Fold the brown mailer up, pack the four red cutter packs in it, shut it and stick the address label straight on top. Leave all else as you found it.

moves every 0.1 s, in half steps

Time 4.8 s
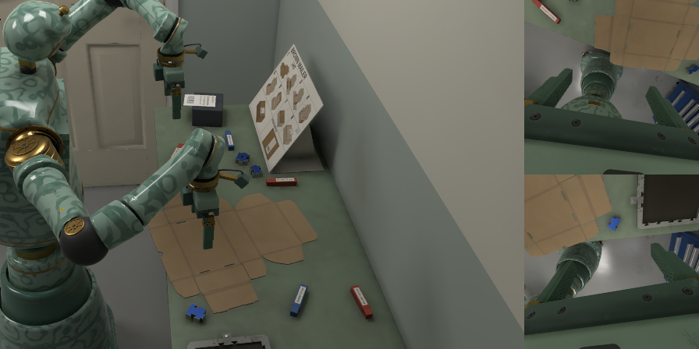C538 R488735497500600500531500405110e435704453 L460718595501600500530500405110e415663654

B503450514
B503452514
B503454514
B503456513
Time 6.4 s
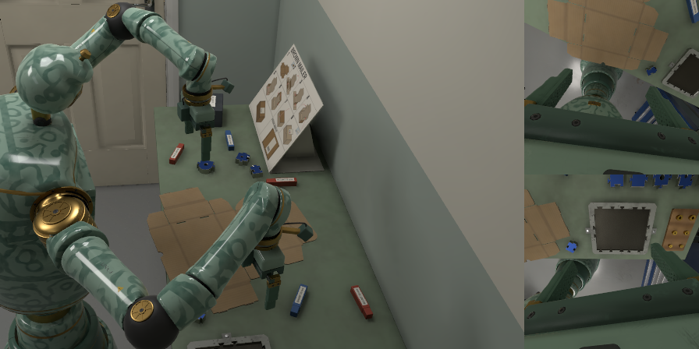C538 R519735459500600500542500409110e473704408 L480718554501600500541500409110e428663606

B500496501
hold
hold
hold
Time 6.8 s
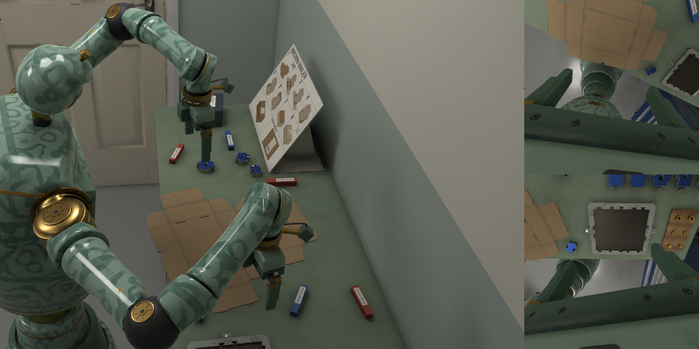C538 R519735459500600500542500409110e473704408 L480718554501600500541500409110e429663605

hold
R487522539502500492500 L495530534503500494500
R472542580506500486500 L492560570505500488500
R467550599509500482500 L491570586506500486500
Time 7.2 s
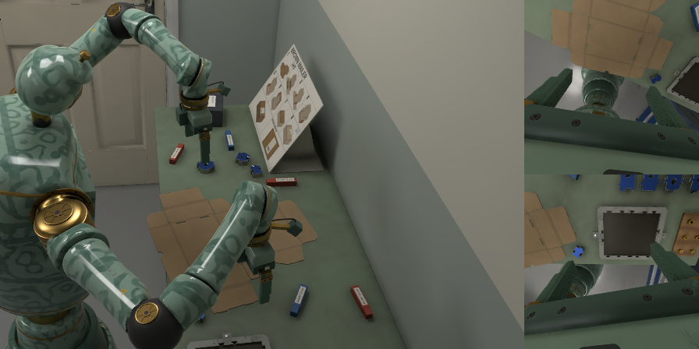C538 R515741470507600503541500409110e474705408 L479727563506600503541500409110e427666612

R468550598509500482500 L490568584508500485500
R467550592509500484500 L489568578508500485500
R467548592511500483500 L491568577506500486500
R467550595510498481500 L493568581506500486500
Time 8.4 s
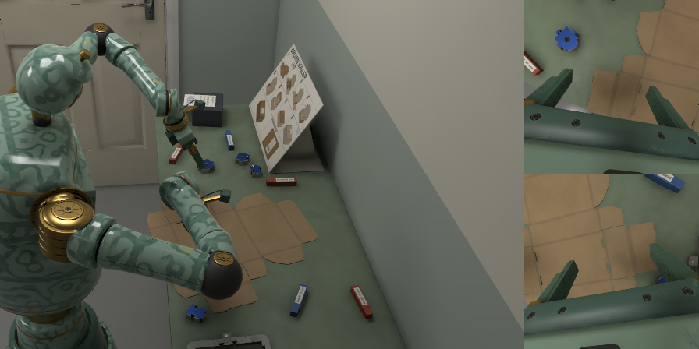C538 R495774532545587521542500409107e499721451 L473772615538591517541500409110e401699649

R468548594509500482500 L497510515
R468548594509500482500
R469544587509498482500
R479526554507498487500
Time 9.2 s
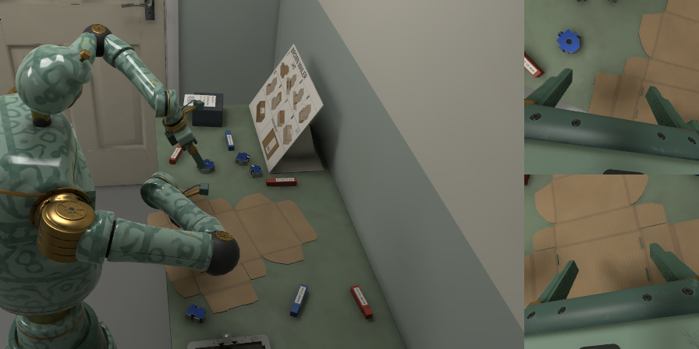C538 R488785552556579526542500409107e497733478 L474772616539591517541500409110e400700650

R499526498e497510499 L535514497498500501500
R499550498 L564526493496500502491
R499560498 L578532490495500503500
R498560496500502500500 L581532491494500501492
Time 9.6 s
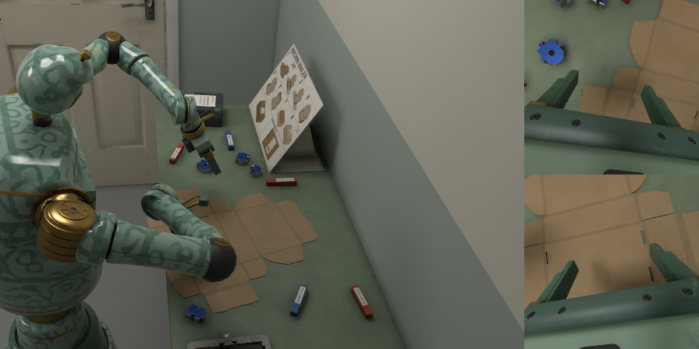C538 R488796552556579526541500409107e496738477 L488779614537592514541498409085e410703646

R498558496 L579532492493500499500
R496558497 L579532492494502501492
R497544499e492516502 L581530491494502501500
R499530498 L583532490494500501492
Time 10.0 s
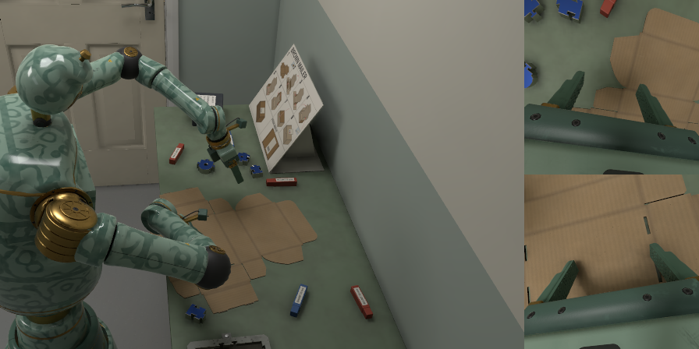C538 R488807551557578525541500409107e493744477 L505786612535593510541494409069e423710638

R500518500 L579532492494500501500
R499518498 L572530491494502501500
R499520498 L546518496
L518508500499500498500
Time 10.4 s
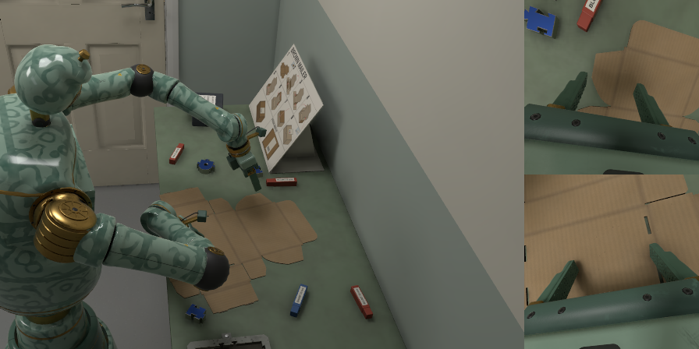C538 R488807551558577526541501409106e493745477 L518791611534594506540492409069e433717627

hold
hold
hold
hold
L504498503
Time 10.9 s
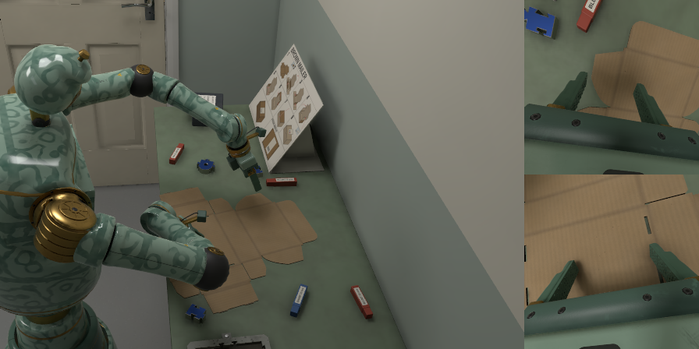C538 R488807551558577526541501409106e493745477 L518791611534594506540491409069e433717627

L505498504
hold
hold
hold
R499524498 L510530506
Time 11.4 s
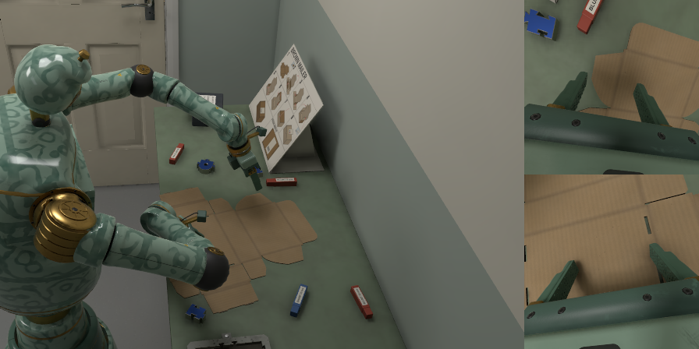C538 R488807551558577526541501409106e493745477 L518791611535594506540491409069e433717627

R499528498 L519558510
L524568510
L524564510
L514548506
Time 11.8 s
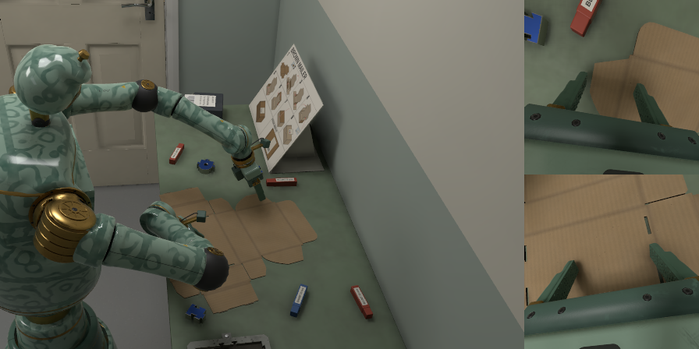C538 R488807551558577527541501409106e492745477 L522804613534594506540491409069e437727620

L505530504
L502520504
L503518501
L503510501
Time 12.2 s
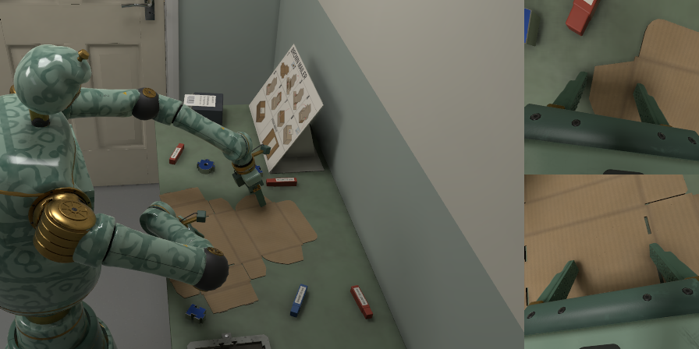C538 R488807551558577527541501409106e492745477 L522809613534594506540491409070e437731618

hold
hold
L504504495
L506502490
L508500485
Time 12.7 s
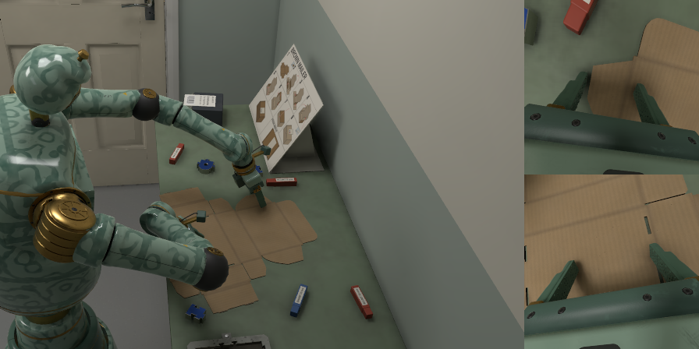C538 R488807551558577527541501409106e492745477 L523809612534594507540492409069e438731617

L509500484
hold
L506502490
hold
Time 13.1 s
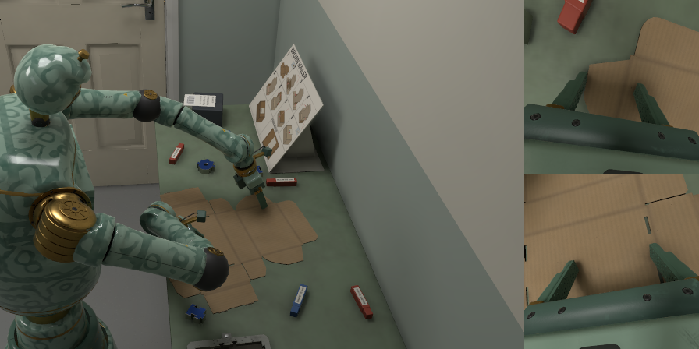C538 R488807552558577526540501409106e492745477 L523809611534594508541493409071e438731616

hold
L504492491495502498500
L503484489494502497500e496484514
L505476488488500495500e492480520
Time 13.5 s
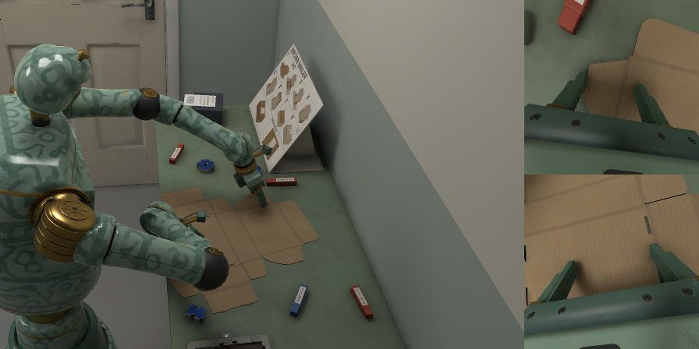C538 R488807552558577526540501408106e492745477 L523807611535593506540491409071e438729617

L506470486483500493500
L509468482480500492500
L507470483480500492500
L497486504
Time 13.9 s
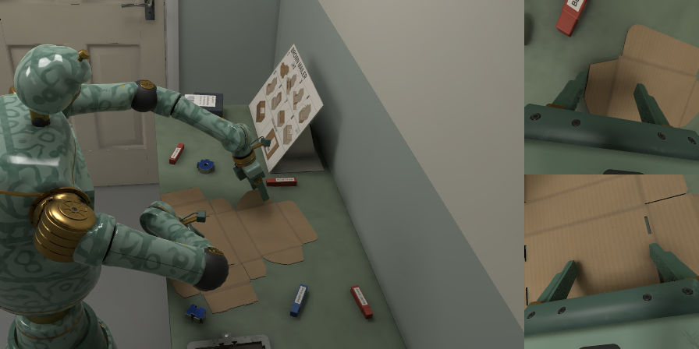C538 R488807552559577526540501408106e492745477 L524800610540592496539479411070e435727622

L490506524
L490528532497500499500
L495542521
L500534504
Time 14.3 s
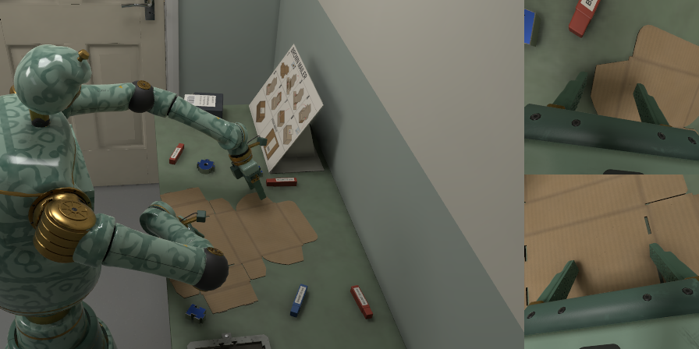C538 R488807552559577526540501408106e492745477 L522805614541591493539476411069e433730625

L505518493
L509506486
L510500481497500499500
L509488486483500493500
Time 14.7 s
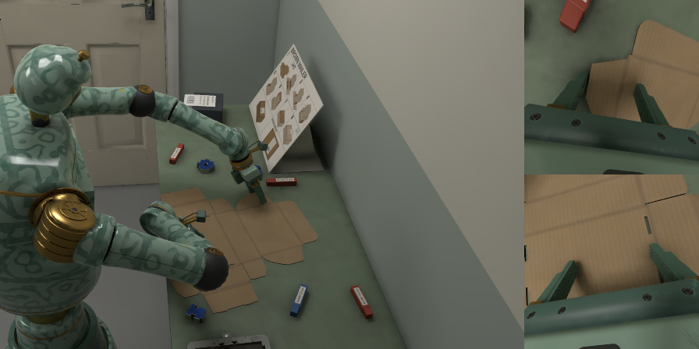C538 R488807552559577526540501408106e492745477 L523807611541591493539475411070e434731622

L505476493468500487500
L507470492462500484500
L508470489462500484500
L509474484470500486500
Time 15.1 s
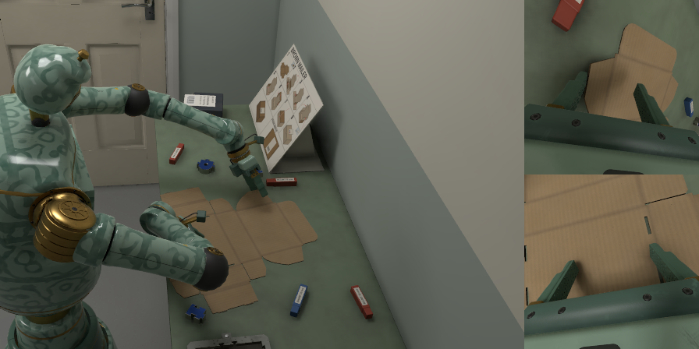C538 R488807552559577526540501408106e492745477 L523801610550582471535451421070e428735628

L512480480481500490500
L515492474495502496500
L515504476506500503466e519486485
L506512494506500503500
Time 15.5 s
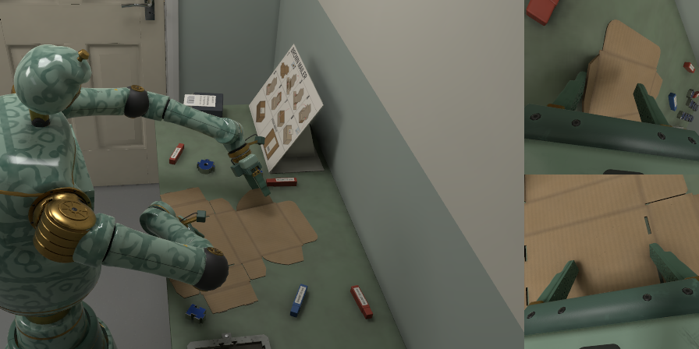C538 R488807552559577526540501408106e492745477 L526799606552579467534446423062e429735627

L495518516503500501460
L490522528500500500464
L490522528
L498512508
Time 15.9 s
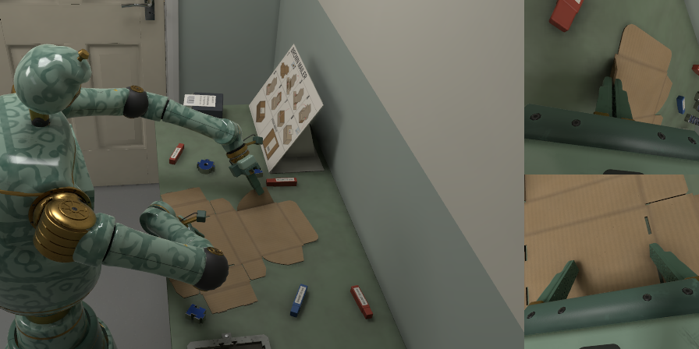C538 R488807551559577526540501408106e492745477 L524802611552579468534447422002e427737628

L499508503
hold
hold
L486468494503514485500
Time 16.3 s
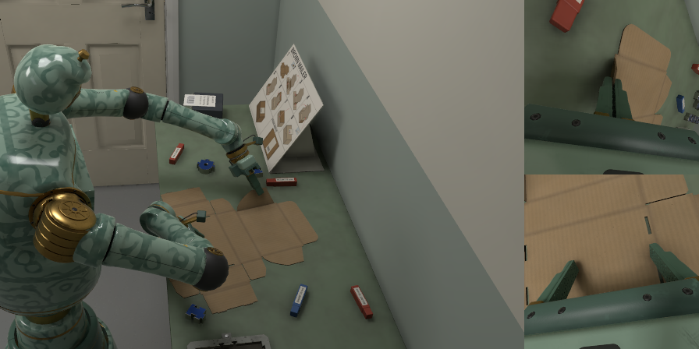C538 R488807551559577526540501408106e492745477 L524802611552579468533446422001e427737628

L467430486508528468500
L449416480510540463500
L438426476513544466500e422488557
L430438474519548467500e423490547
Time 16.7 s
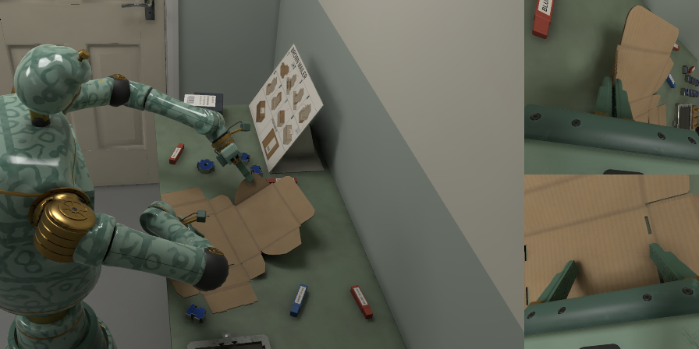C538 R488807552558577526540501408106e492745477 L515786608564565460499449414002e411734642

L424450472525552466500e427496537
L419462471531556468500
L420472472536556470500
L426488476542556473500
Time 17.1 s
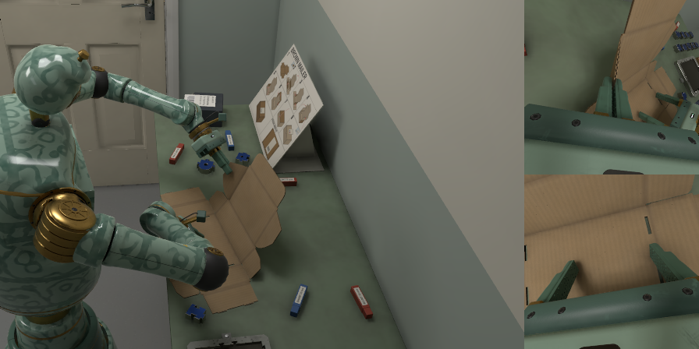C538 R488807552558577526540501408106e492745477 L498776602564557449456473414002e394734649

L434498478546554476500
L442504481551554480500
L450508483552554484500
L459510483552554488500
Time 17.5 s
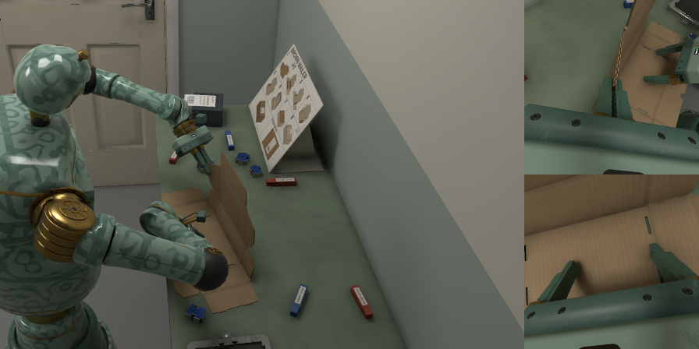C538 R488807552559577526540501408106e492745477 L484775599555564446424510435003e387732651

L467512484552554491500
L477514483548556493500
L484514483548558497500
L490516481546558501500e553482492
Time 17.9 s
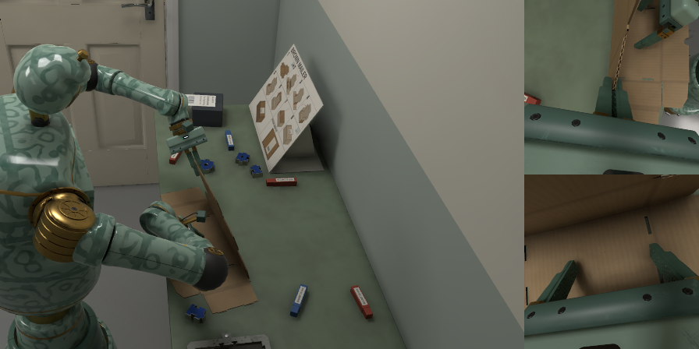C538 R488807552559577526540501408106e492745477 L478777597539579452408533479002e391730651

L493518479542558503500
L497520477542558503500
L499522478539554502500
L501520486525532505500
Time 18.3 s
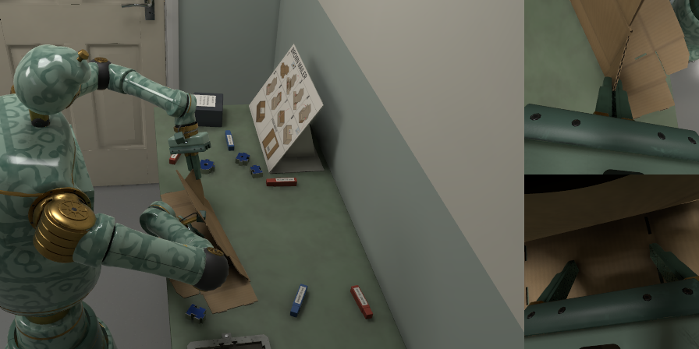C538 R488807552559577526540501408106e493745477 L476778594522591464411534531002e401727649

L507514496506506508500
L524506510489482522500
L540498520474464536500
L548498522470456541500
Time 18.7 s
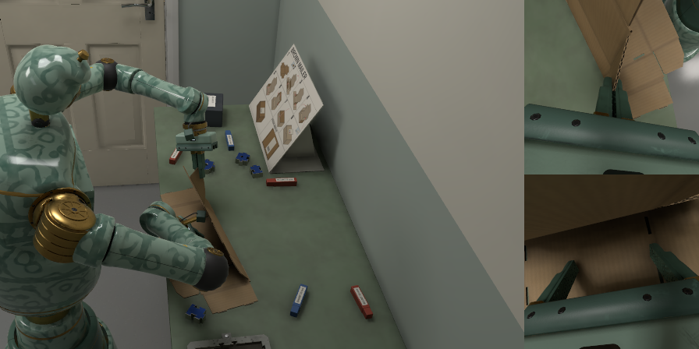C538 R488807552559577526540501408106e493745477 L479777596512589457405523522002e406726647

L549498519469456539500
L549500515463456538500
L548502513459456533500
L546504510456456528500
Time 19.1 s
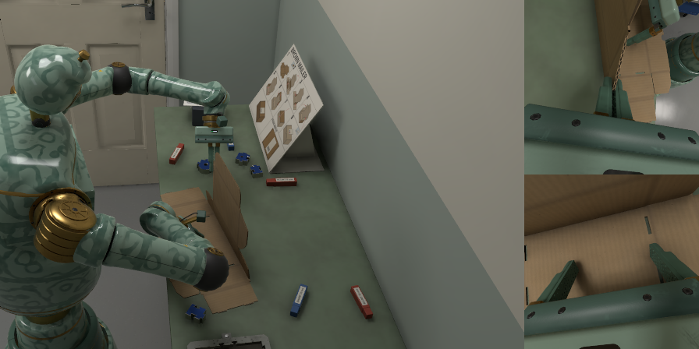C538 R488807552558577526540501408106e493745477 L489776602505578438401496487002e415726642

L540504508455460522500e515544476
L528504501470474511500e505540484
L512504498487488505500
hold
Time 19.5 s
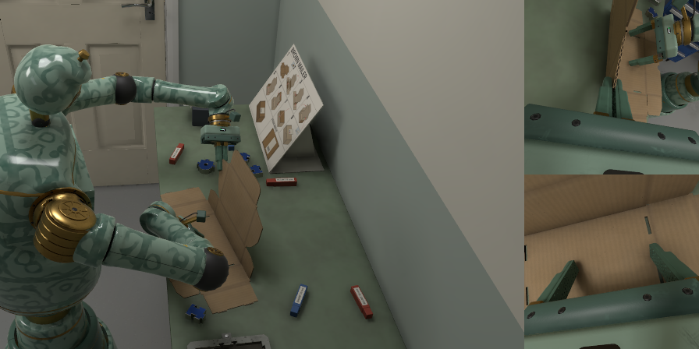C538 R488807552559577526540501408106e492745477 L493776603511566425406481470002e417732639

hold
hold
L503502501500500500500
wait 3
L503502501500500500528
hold
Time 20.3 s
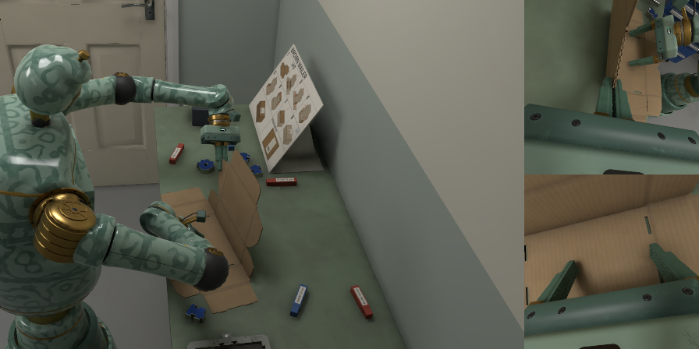C538 R488807552558577526540501408106e492745477 L493776603511566425406481470010e417732639

hold
hold
L502494512498498501500
L501480536497494504500e495500503
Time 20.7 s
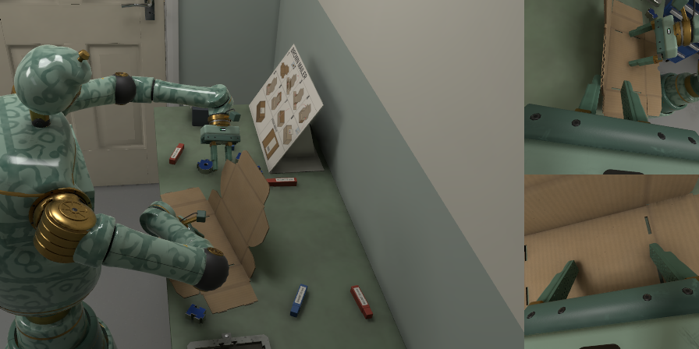C538 R488807552558577526540501408106e492745477 L493775604511565425407481470030e416732639

L502486551502482512489e489502506
L508528545508460528500
L514566535512442539481
L517582527514436543500
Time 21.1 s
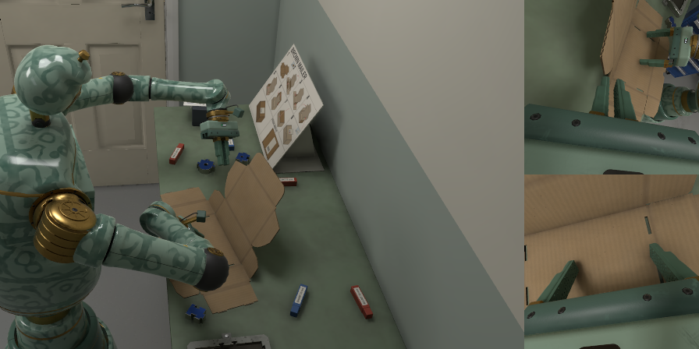C538 R488807552559577526540501408106e493745477 L495780613519572433424468444009e414733641

L516584521513442538500
L515582503511456530500
L517580484508470519491
L520576469504486507500
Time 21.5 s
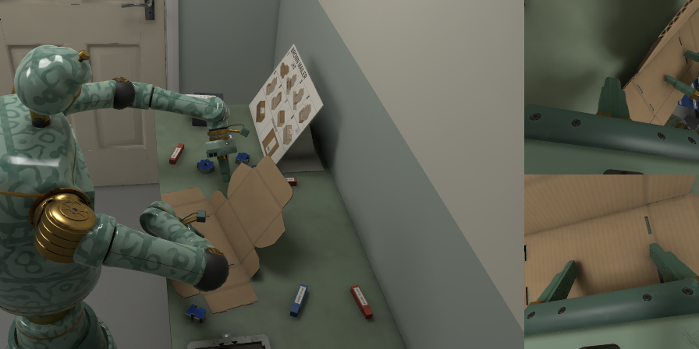C538 R488807552558577526540501408106e493745477 L498798614522582447456460420000e416737638

L509562461
L480532467500500500500
L459506479e460494528
L454488481e455484535
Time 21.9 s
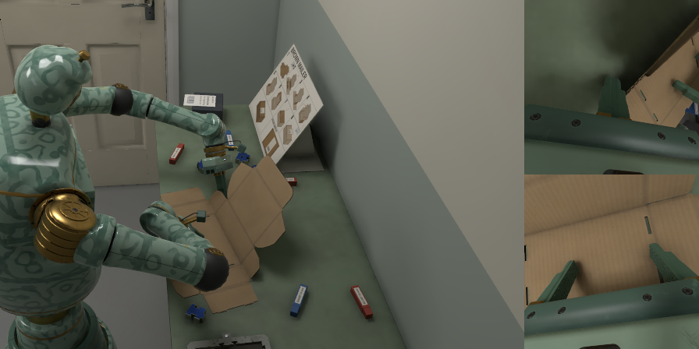C538 R488807552558577526540501408106e492745477 L494805607523582448458460419000e413740638

L459478479500498500500
L465474476501494497500
L471472470499488494500
L476484463498478492500
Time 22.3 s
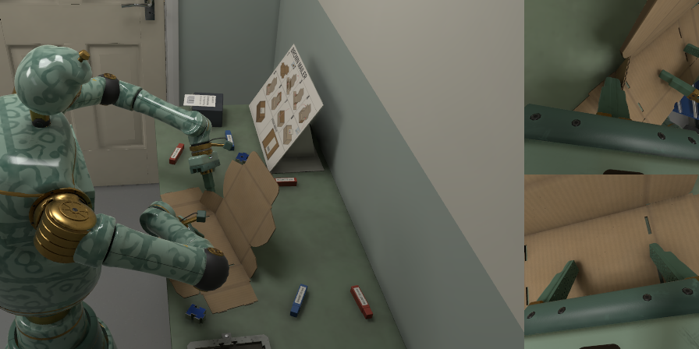C538 R488807552558577526540501408106e493745477 L486800601528582450461462416000e403737645

L487496455499470489500
L500506448496468488500
L511512449495468491500
L524518456502468499500
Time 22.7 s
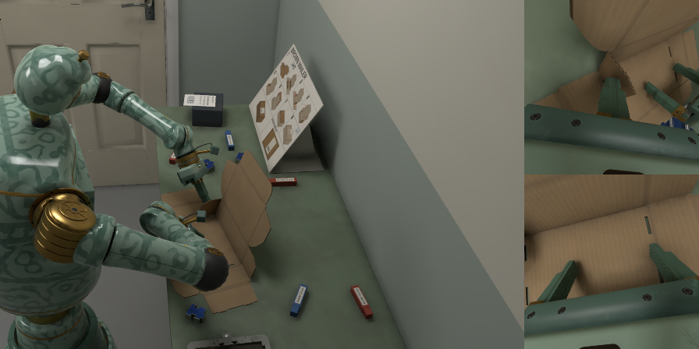C538 R488807552559577526540501408106e492745477 L485800590546578457479463410000e399738646

L535520463509468504500
L542526473517468507500
L539524484517472507500
L524512494508484502500
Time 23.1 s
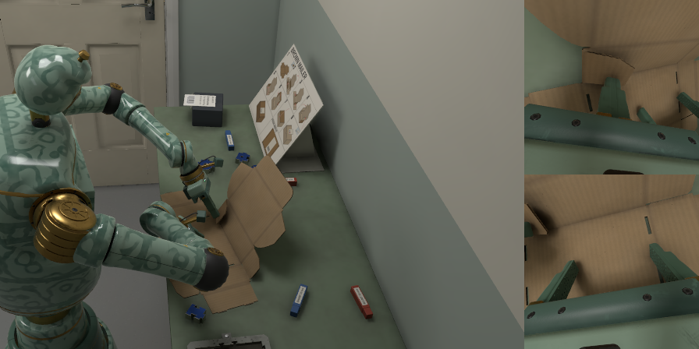C538 R488807552559577526540501408106e492745477 L492804584551583477502472404000e409743639

hold
hold
hold
hold
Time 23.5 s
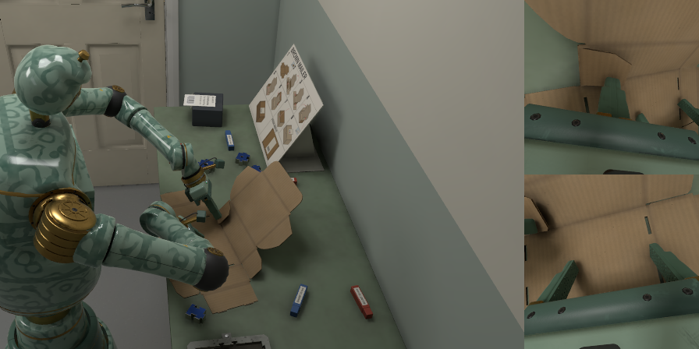C538 R488807552559577526540501408106e492745477 L493804583552583479504473404000e410743639

hold
L504504503
hold
L503504501501500502500
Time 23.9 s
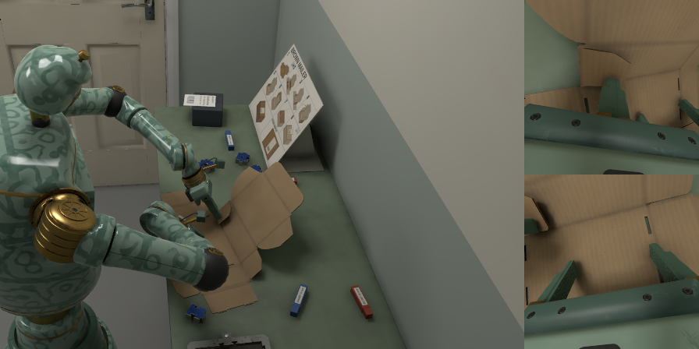C538 R488807552559577526540501408106e492745477 L493805583552583479504473404000e410743639

hold
hold
L483460507492510498500
L463420511486522494500
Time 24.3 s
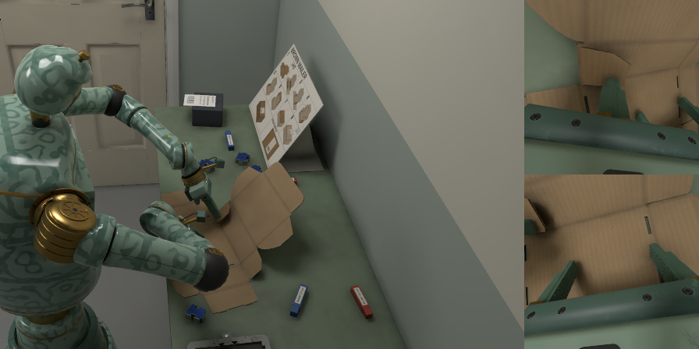C538 R488807552558577526540501408106e492745478 L492801584552582476501471404000e408742641

L449412518491530496500
L441426522501536502500
L421458522519544510500
R499524498 L400490517538548516500
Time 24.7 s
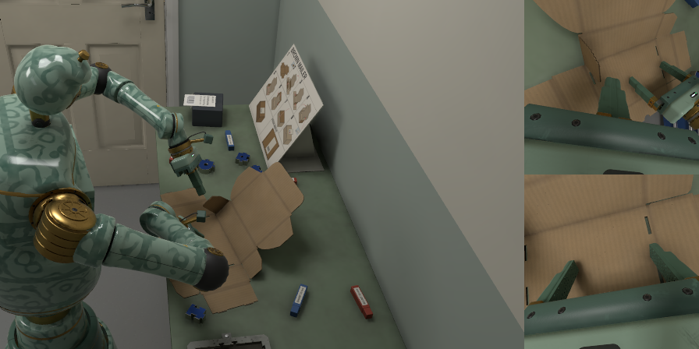C538 R488807552559577526540501408106e492745477 L478786588543584465476473407000e397729650

R499504498497500506500 L403514488543552509500
R500484500494502510489 L417526455540554499500
R508476498486502525500 L429530431536552490500
R514482497480502543489 L435532421533550485500
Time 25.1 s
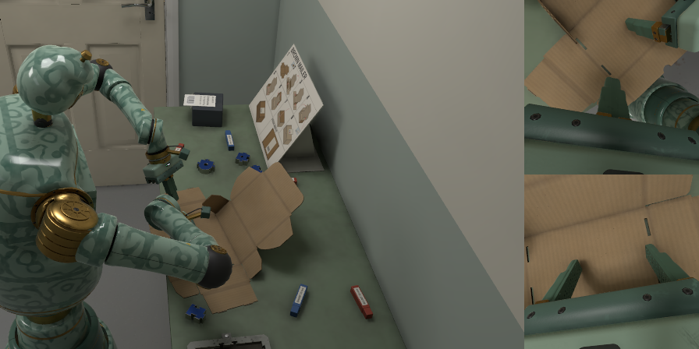C538 R489805552551583522539500408095e494742477 L459790581532592478442501419000e398729649

R516494496478502552500 L439534419533550485500
R519502497477500555490 L444536424530548484500
R519510497476500553500 L454548434525542487500
R512514498479500550500 L463566447519534490500
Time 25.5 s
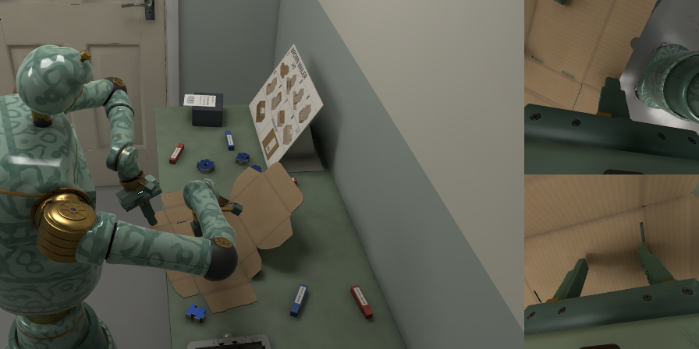C538 R493805551514599505539499408074e496736478 L447799564537592487419525447000e409740641

R506520499489500531500 L483586473511518494500
R501526497 L499592494e488542482
R499528498 L504558503
R499526498 L502520504500500500500
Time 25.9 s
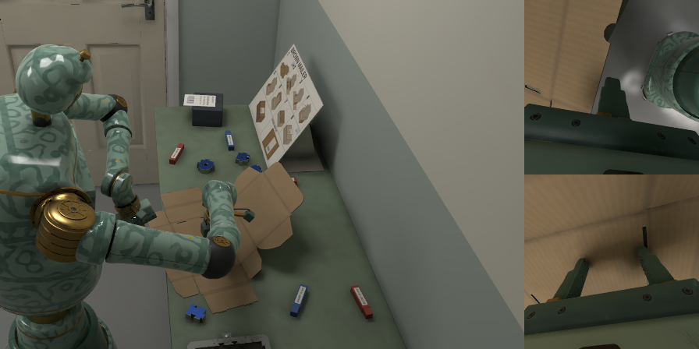C538 R494809551500600501539501408074e495738479 L445815561539591488416530455000e409749636

R499526498
hold
hold
hold
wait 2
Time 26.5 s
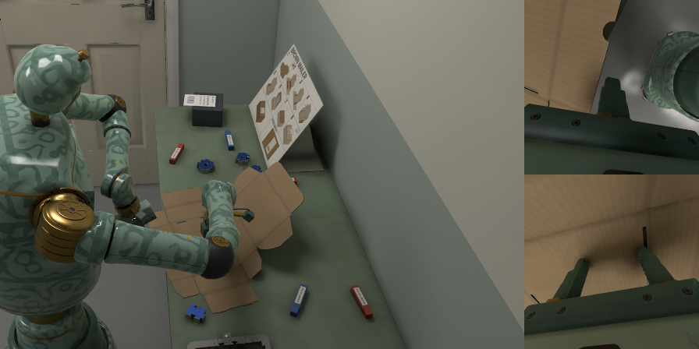C538 R494809551500600501539501408074e495738480 L445816561539591488416530455000e408749636

hold
L503498501
hold
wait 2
R499530498 L514496501
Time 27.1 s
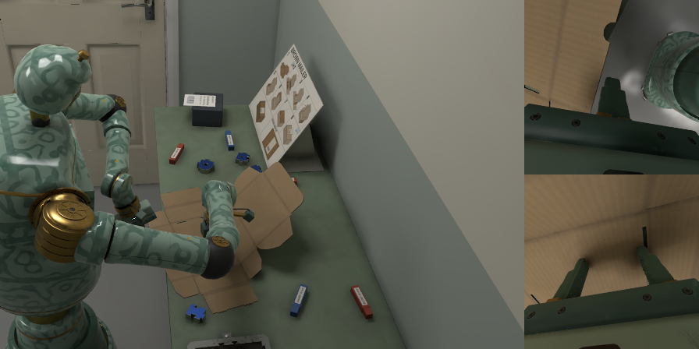C538 R494809551500600501539501408074e495738480 L445815561539591488416530455000e409749636

L523492501
R499532498 L519486501499500498500
L511476503501500497500
L517462507502498495500
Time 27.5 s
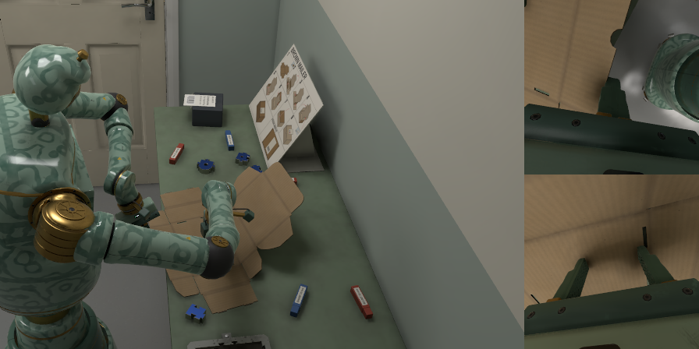C538 R494809551500600501539501408074e495738480 L448812561539591488416531455000e410747636

L525454509502498495500
L533452512
L542456514
L549464519497500499500
